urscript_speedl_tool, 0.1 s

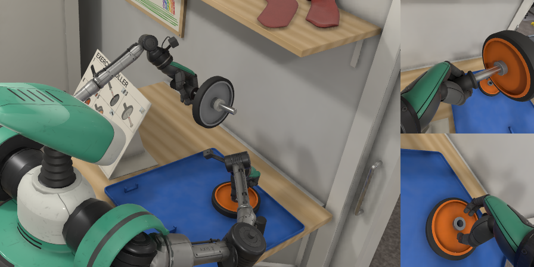R 233 1089 1258, 1 100 0, 45 0 89, 50, tips 15 14 124, 24 79 125, 6 80 126, -10 40 66, -22 39 60. L 53 843 1382, 27 77 -57, -79 -17 -59, 0, tips 15 -43 122, 21 -52 123, 4 -47 122, -12 -52 119, -27 -51 109. Base. Camera 2026, 6 57 82, 99 -10 0

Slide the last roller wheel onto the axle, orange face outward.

speedl(in_tool([0.009, -0.002, 0.023, 0.00, 0.00, 0.00]), a=5) # right
rq_move(121) # right
set_thumb([0.000, 0.000, 0.000]) # right
set_index([0.000, 0.000, 0.000]) # right
set_middle([0.000, -0.014, 0.006]) # right
set_ring([0.000, 0.000, 0.000]) # right
set_little([0.000, 0.000, 0.000]) # right
speedl(in_tool([0.000, 0.000, 0.000, 0.00, 0.00, 0.00]), a=5) # left
rq_move(255) # left
set_thumb([0.000, 0.000, 0.000]) # left
set_index([0.000, 0.000, 0.000]) # left
set_middle([0.000, 0.000, 0.000]) # left
set_ring([0.000, 0.000, 0.000]) # left
set_little([0.000, 0.000, 0.000]) # left
set_base([0.000, 0.000, 0.00])
